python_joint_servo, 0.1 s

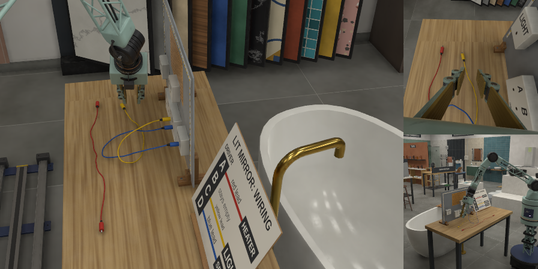R joints 47 54 100 80 21 65, 745 -593 895, 50 -2 -87, -12 -99 -4, 36. Torso joints 221. Camera -876 -523 1951, 78 -16 -61, -19 -98 1
arm.servo_j([0.819, 0.950, 1.737, 1.397, 0.361, 1.140])
arm.gripper.move(0.036)
torso.move(0.221)

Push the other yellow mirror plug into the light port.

arm.servo_j([0.838, 0.987, 1.688, 1.375, 0.472, 1.003])
